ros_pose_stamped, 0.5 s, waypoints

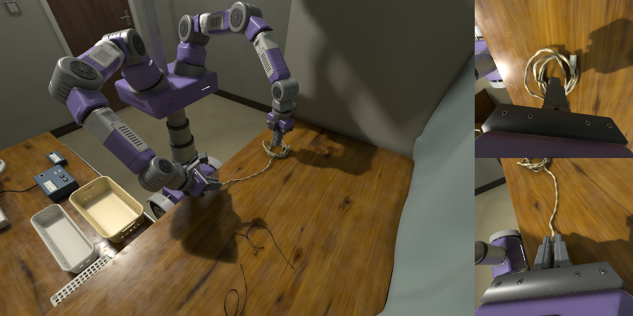R 519 -264 36, 19 71 -68, 96 -26 0, 10. L 573 53 46, 0 0 -100, 96 -28 0, 0. Camera 867 -600 579, -45 59 -66, 80 61 0
right_pose: {position: {x: 0.5189, y: -0.2637, z: 0.0363}, orientation: {x: -0.727, y: -0.556, z: -0.320, w: 0.244}}
right_gripper: {position: 0.0104}
left_pose: {position: {x: 0.5732, y: 0.0531, z: 0.0455}, orientation: {x: 0.800, y: 0.600, z: 0.000, w: 0.000}}
left_gripper: {position: 0.0000}

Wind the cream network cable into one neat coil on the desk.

right_pose: {position: {x: 0.5187, y: -0.2635, z: 0.0365}, orientation: {x: -0.727, y: -0.556, z: -0.320, w: 0.244}}
right_gripper: {position: 0.0005}
left_pose: {position: {x: 0.5724, y: 0.0526, z: 0.0122}, orientation: {x: 0.801, y: 0.599, z: 0.000, w: 0.001}}
left_gripper: {position: 0.0400}
